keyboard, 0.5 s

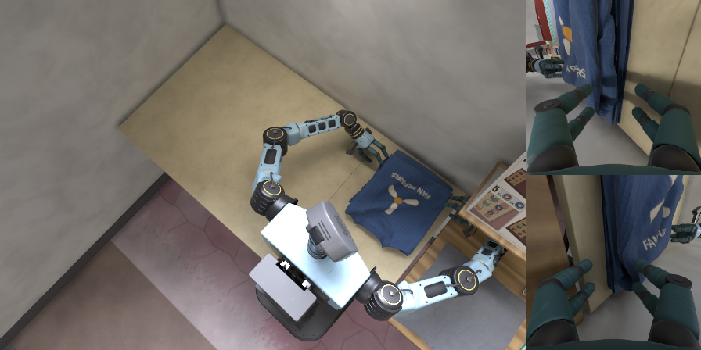R 586 1646 422, -57 62 54, -45 -78 43, 54, tips 19 -35 131, 19 35 131, -19 35 131, -19 -35 131. L 316 1641 638, 60 61 -52, -46 79 40, 56, tips 19 36 131, 19 -36 131, -19 -36 131, -19 36 131. Base. Camera 1700, -9 94 33, 100 9 0

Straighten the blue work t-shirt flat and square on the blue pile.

R> a11 f1 w11 e2 l1 L> d13 f3 s8 k1 l1
